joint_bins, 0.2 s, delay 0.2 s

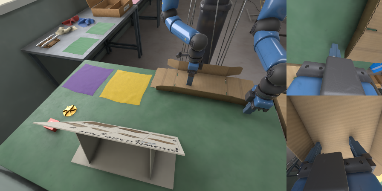R joints -37 -16 109 0 -94 -52, 277 -62 15, -1 0 -100, 100 -1 -1, 93. L joints -2 5 91 0 -98 -89, 459 205 30, -3 0 -100, -100 1 3, 0. Torso joints 751. Base. Camera 911 -94 578, -59 -27 -76, -32 94 -9

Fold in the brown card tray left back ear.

128 128 128 128 128 128 255 130 118 138 128 127 126 0 128 128 128 128
